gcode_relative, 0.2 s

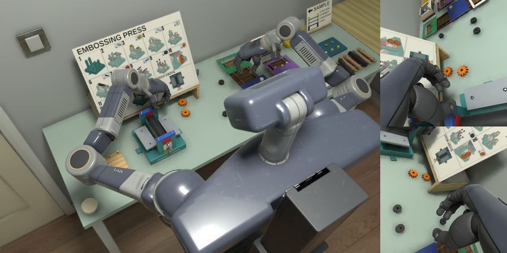R 482 -313 202, 0 0 -100, 70 71 0, 22, tips 15 28 124, 24 65 125, 6 66 125, -10 40 66, -22 40 59. L 552 33 145, 0 0 -100, -25 97 0, 24, tips 20 -30 124, 24 -69 125, 6 -69 125, -10 -40 66, -21 -40 59. Base. Camera -208 359 1124, 50 -31 -81, -52 -85 0

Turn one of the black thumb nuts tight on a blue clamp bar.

T1 G91 G1 X0.3 Y0.1 Z-0.1 A0.0 B0.0 C0.0 S22.5
T2 G91 G1 X5.9 Y9.7 Z-0.1 A0.0 B0.0 C0.0 S32.1
T2 M100 (thumb) -0.5 3.1 0.3
